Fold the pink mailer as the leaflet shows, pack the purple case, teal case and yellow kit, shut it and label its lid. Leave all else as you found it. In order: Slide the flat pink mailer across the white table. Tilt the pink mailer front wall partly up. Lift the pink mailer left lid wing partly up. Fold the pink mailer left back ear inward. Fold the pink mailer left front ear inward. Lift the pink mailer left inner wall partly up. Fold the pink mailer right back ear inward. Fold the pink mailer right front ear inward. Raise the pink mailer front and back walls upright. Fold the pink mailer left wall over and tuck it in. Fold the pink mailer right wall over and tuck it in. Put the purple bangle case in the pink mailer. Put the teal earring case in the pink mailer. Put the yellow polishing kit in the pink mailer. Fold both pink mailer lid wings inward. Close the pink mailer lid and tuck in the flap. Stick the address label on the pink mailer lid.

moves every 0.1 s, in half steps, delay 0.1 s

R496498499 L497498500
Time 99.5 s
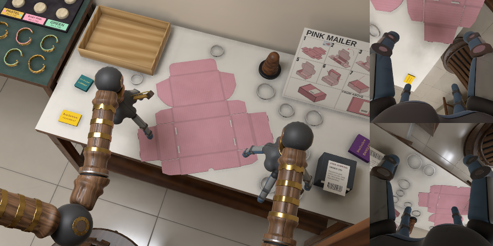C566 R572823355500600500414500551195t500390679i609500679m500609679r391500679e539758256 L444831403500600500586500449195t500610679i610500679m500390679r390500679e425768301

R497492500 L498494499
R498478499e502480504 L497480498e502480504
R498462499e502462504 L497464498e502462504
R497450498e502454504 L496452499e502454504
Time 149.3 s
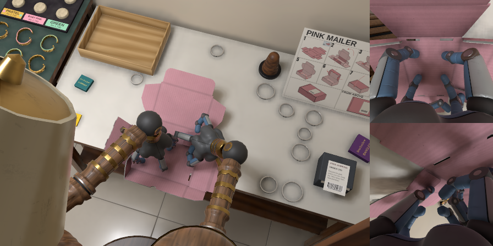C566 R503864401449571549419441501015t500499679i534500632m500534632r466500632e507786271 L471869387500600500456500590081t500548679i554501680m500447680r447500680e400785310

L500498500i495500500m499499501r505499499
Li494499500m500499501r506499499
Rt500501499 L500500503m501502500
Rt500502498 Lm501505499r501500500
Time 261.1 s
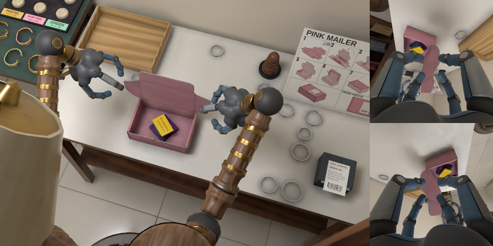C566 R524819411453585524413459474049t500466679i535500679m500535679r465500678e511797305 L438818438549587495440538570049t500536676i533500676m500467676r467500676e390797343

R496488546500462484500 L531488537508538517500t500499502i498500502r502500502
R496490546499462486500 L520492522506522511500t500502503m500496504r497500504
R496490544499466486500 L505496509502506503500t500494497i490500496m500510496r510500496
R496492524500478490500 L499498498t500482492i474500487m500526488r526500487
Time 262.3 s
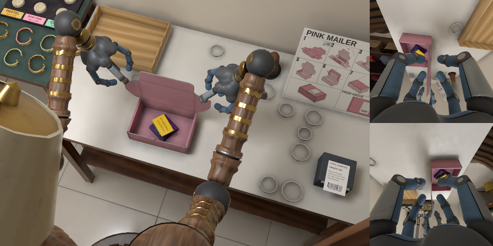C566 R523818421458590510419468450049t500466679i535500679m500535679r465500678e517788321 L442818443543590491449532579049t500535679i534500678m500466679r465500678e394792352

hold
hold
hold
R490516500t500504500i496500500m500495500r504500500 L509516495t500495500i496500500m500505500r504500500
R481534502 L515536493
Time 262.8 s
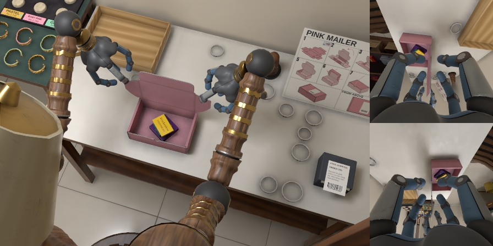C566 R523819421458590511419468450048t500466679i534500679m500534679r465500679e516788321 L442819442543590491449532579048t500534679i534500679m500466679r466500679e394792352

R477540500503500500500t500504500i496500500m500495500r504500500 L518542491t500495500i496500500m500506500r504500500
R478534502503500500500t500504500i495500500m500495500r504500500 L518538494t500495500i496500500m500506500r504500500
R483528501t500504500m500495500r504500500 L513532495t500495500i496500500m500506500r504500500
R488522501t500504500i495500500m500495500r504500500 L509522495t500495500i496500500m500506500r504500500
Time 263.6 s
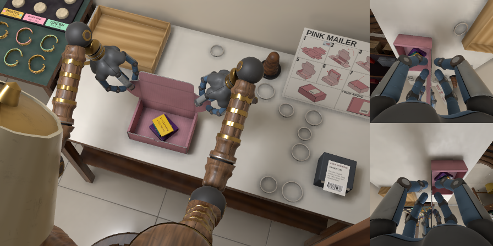C566 R518829422457590511420468450027t500476679i524500679m500523679r475500679e514790318 L447829441543590491449532579023t500522679i525500679m500479679r475500679e394794349

Rt500504500i495500500m500494500r505500500 Lt500495500i495500500m500505500r505500500
R499498496500502500500t500504500i495500500m500494500r505500500 L500498497502498499500t500494500i495500500m500505500r505500500
R496498488502518499500t500504500i495500500m500494499r505500500 L499498488503484500500t500494500i495500500m500506500r505500500
R491498479504534499500t500504500i495500500m500494499r505500500 L497498480504468499500t500494500i495500500m500506500r505500500
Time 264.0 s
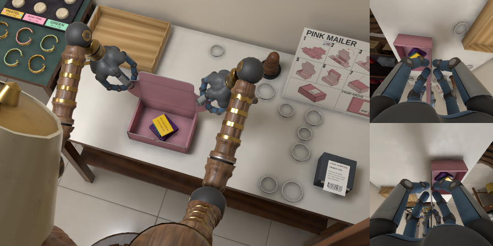C566 R518829422458590512418468452016t500481679i519500679m500517679r480500679e513792316 L447829441543590493447532579011t500516679i519500679m500485679r481500679e394795346

R487498474507542499500t500505500i494500500m500494500r505500500 L497498474506460498500t500500499i495500500m500500499r505500500
R487498474506542501500t500499500i494500500m500497500r505500500 L499500473506460498500i494500500r506500500
R487500480504542499500i494500500m499500500r506500500 L500502474505460496500i494500499r506500499
R486502483504542499500i493500499m499501499r506500500 L503502478505460496500t500498499i494500500r506500500
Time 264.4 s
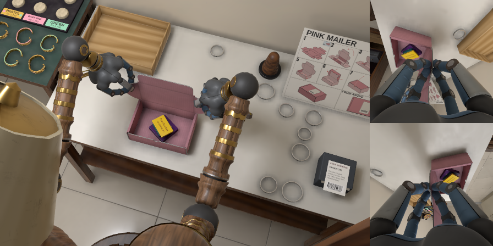C566 R515829417466589530406470482012t500481680i513499680m502513680r486500680e506799302 L447829436544589511425530558012t500517680i513500680m502485679r487500679e391801332

R484502482504542502500t500502499m498498499r502500499 L503502478505460496500t500498499i498500499r506500499
R484504482504542502500t500507497i493501495m498491496r505501496 L504502476505460496500t500495498i495500497m498504498r504500498
R482504484506542501500t500511495i488501492m498485493r510501493 L509504475505460496500t500491495i490500493m497510495r508499494
R479504483507542502500t500513493i484501489m498482490r515501490 L510504477505460493500t500488493i484500490m497515492r513499491
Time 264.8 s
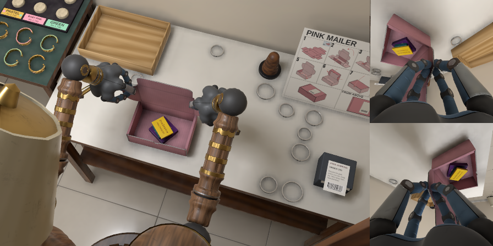C566 R513829414477588542405470512011t500481679i511499679m502512679r488499678e501803290 L447830432540587528411530534011t500516680i512500679m502486678r490501679e387804320

R479504483507542502500t500512494 L510504477505462493500t500488493r514499491
R478504484508540501500i485502491r514502492 L510504477505462493500r513498492
R477506487510540503500t500510495m499485491r513503492 L511504479505460493500
R477506487511542504500 L511506479507460492500m498512493
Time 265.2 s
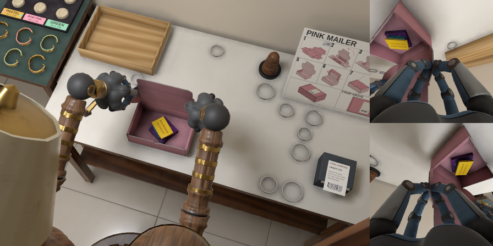C566 R509830411491585553414467538008t500483679i510499679m501511679r489497678e497806278 L449830428534584542406534507008t500515679i511500678m502487678r490501678e384806310

R477506487510542503500 L514506479507462492500
R474508490510540503500 L514508479507462492500
R477510493511540504500m499485491r513504493 L514508482508462491500
R477510493512540506500 L514510482509462488500
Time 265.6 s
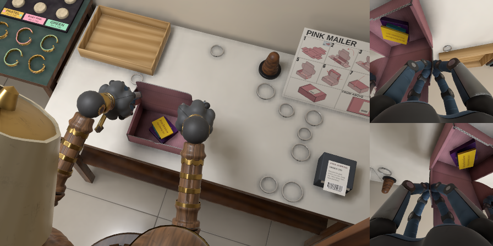C566 R506831409505581559428462558007t500484678i510499679m501511679r489497678e494807268 L450831425526581553409539485007t500514678i511500678m501487678r490501678e380807302

R475512491515540506500 L514512482509462488500
R475514491517538505500 L514514479511464489500t500491495i486501492m500512493r514497491
R477518487521534504500t500508496r513505492 L510520477519470485500
R478526482528528501500 L506526472526476485500
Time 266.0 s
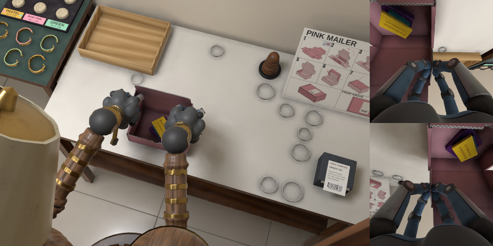C566 R503832407519574564450452571007t500484678i510499679m500511679r488498678e492807260 L452833422517574566420549465007t500514678i511499678m501487678r490501678e377807295

R480532475535518496500 L498532468533486487500
R484538470538508490500 L494538469537496489500m499513493
R488542469540498486500i485500491r513506493 L492540471539504492500
R493542472538492483500 L490540475539510495500
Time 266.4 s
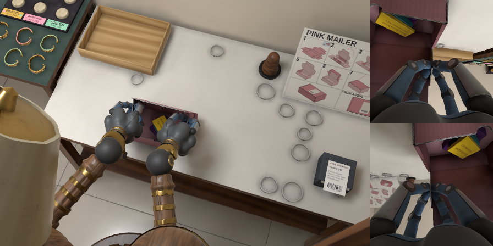C566 R500839402531551580454434559007t500484678i510500679m500511679r488498678e490805242 L451839416517550585429566475007t500514678i511499678m501487678r490501678e367805281

R497538477531488481500 L491536479534512498500e466488460
R499534483525486480500 L490532485528512503500e478492472
R497530487519488482500e487492474 L493526488524512504500
R495520491510492490500m500484491r513507493e494496489 L497518492514508505500
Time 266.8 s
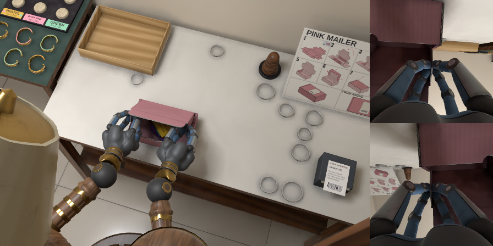C566 R500844398529530591441431542007t500484678i510500679m500511679r488498678e487802232 L450845412525531592428569496007t500514678i511499678m501487678r490501678e362803274

R498510497
Li486502492r514495492
L502500499500500500500
Rt500507496r514508492
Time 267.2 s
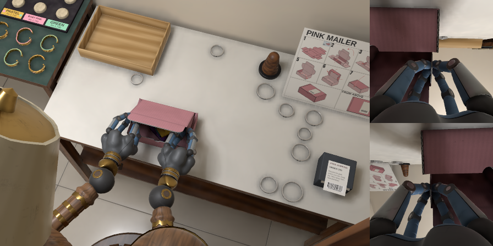C566 R499845398528528592440431540007t500485678i510500679m500511679r488498678e487802232 L450846412526529592427569499006t500514678i511499679m501488678r490501678e362803273

hold
Lt500494497i490502494m499509495r510496494
L499498498t500498499i497501498m500503498r503499498
Lt500501500i501500500m500499500r499500500
Lt500501500i501500500m500499500r499500500
Rt500506497i485499491m500484490r514509492 L499498493t500502500i502500500m500498500r498499500
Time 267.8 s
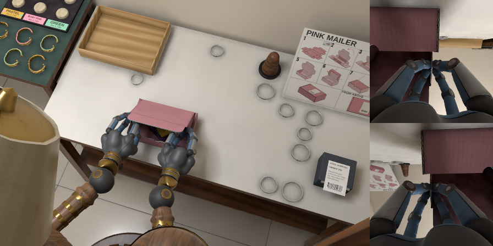C566 R499845398528528592440431540007t500485678i510500679m500511679r488498678e487802232 L449845412526529592427569499011t500516679i513499679m501486678r488502679e362802273

L496494472500498497500t500502500i502500500m500498500r497499500
L491490453501496494500t500506500i508500500m500494500r491499500
L485486445501496494500t500513499i514500500m499488501r484498499
L473486453t500520499i518500500m499483501r477498499
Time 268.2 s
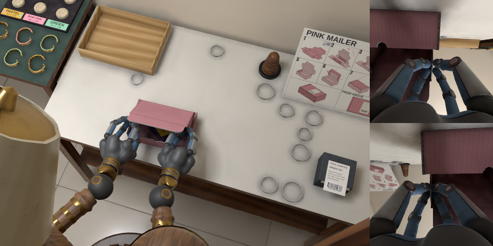C566 R499845398528528592439431540007t500484678i510500679m500511679r488499678e487802232 L447843403525529593429571497027t500526678i522499679m501478678r477501678e359800267

L444484483495500504500t500521499i520500500m499480501r479499500
L417484511491504507500t500517500i520500500m500480500r482500501
Ri485498491m499483490r513509492 L406482523489506509500t500508500r489500501e438482495
L416472523491504507500t500503501e430484511
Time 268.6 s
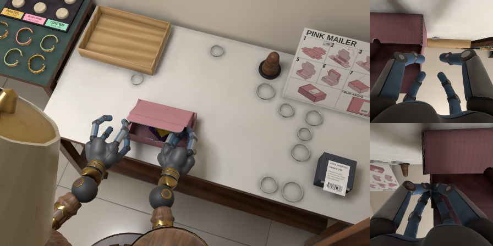C566 R499845398528528592439431540007t500485678i510500679m500511679r488499678e487802232 L430840405526536590426567494067t500545678i542499678m500458678r457500679e348796262

L465434517488496504500
L511400511484488500500
L533390510479490499500
L540398509473498498500
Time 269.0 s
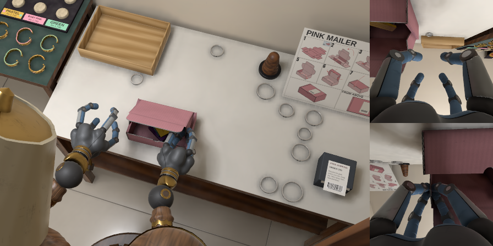C566 R499845398528528592439431540007t500485678i510500679m500511679r488499678e487802232 L430823407521546586426565483069t500545679i544500679m500456678r455500679e345798270

Rm499482489 L556422507468508497500
L572448504464514500500
L586472503462518504500
L591488502462518507500
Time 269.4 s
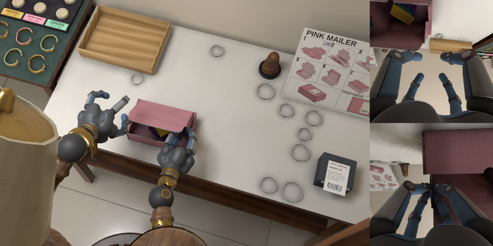C566 R499845398528528592439431540007t500485678i510500679m500511679r488499678e487802232 L447812407530569566423558474069t500545679i544500679m500456678r455500679e361805287

L587494501463512514500
L578494500465504517500
L574492500466498522500
L570494501469494525500
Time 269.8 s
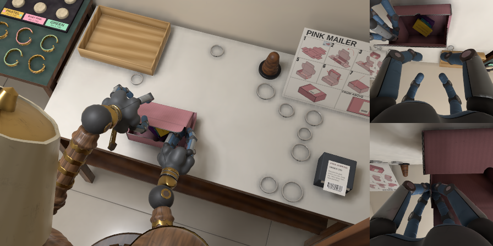C566 R499845398527529592439431540007t500485678i510500679m500511679r488499678e487802232 L462812407522585548416542465069t500545679i544500679m500456678r455500679e387806307

L566496499471492525500
L547510491481494515500
Rt500505497m498481488 L529522485
R500502497 L518530484
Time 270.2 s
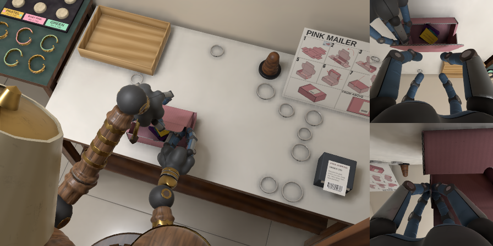C566 R499845398527529592439431539007t500485678i510500679m500511679r488499678e487802232 L473814405510593536414526457069t500545679i544499679m500456678r455500679e402803317

L513528487
L507518492500500500500
hold
Li501501501
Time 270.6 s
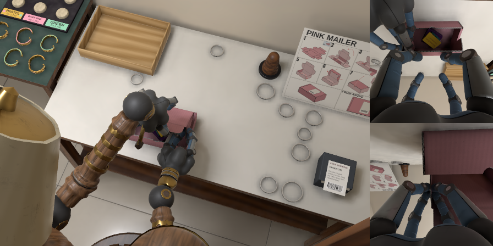C566 R499846398527529592439431540007t500484678i510500679m500511679r488499678e487802232 L475818404510593536414526457069t500545679i544499678m500456678r455500679e401803316

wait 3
L498500497i501501500
hold
hold
Ri486498491r512506493 L498498497t500499500i500501500
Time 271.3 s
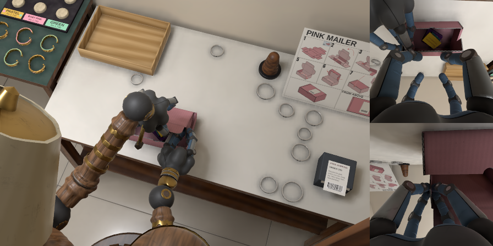C566 R499846398527529592439431540007t500484678i510500679m500511679r488499678e487802232 L475818404510593536414526457069t500545679i544500679m500456678r455500679e401803316

R502498499t500502499i493499496m499491495r506504497 L496500495t500494500i494501500m500505500r506500500
R502496499t500499500i500500501m500500501r500501500 L495502491t500488500i488501500m500511500r512500500
Ri501500500m500501500r499500500 L494502489t500488500i488501500r512500500
R499498496t500498500i501500500m499502500r498501500 L494502489500498500500t500488500i488501500m500511500r512500500
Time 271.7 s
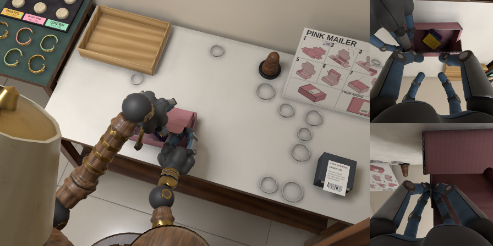C566 R499845398528529592439431540010t500483679i512500680m501513680r487498679e487802232 L474819402510593536414526457051t500535679i535500679m500464679r464500679e400804315

R490496477501502502500t500498500i501500499m499502499r498501500 L494504489t500488500i488500500m500511500r512500500
R482490458504502505500t500496500i503500499m499503499r496501500 L494504489t500488500i488500500m500511500r512500500
R484486447t500490500i513500499m500511499r488502500 L494502489t500487500i488500500m500512500r513500500
R494486447501500502500t500486500i518500499m500516500r483502500 L494502489t500494500i489500500m500512500r513500500
